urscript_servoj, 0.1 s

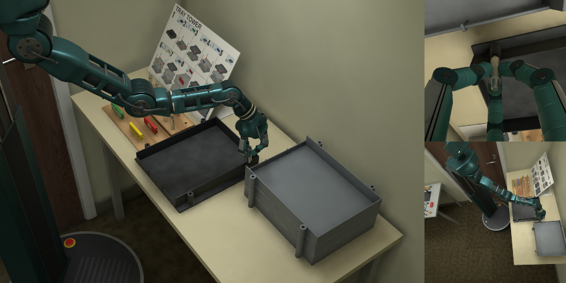R joints -17 41 52 -15 -55 -156, 641 150 113, 0 1 -100, -100 4 0, 9, tips 0 -13 152, 11 6 152, -11 7 152. Torso joints 747. Base. Camera 650 -1141 1363, -7 73 -68, 100 10 0
servoj([-0.2965, 0.7135, 0.9045, -0.2533, -0.9613, -2.7237])
rq_move(239)
set_thumb([0.000, -0.013, 0.152])
set_index([0.011, 0.006, 0.152])
set_middle([-0.011, 0.007, 0.152])
set_torso([0.747])
set_base([0.000, 0.000, 0.0000])

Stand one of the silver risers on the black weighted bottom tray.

servoj([-0.2967, 0.7144, 0.8911, -0.2555, -0.9490, -2.7204])
rq_move(255)
set_thumb([0.000, -0.002, 0.146])
set_index([-0.005, -0.002, 0.143])
set_middle([0.004, -0.003, 0.143])
set_base([0.000, 0.000, -0.0001])
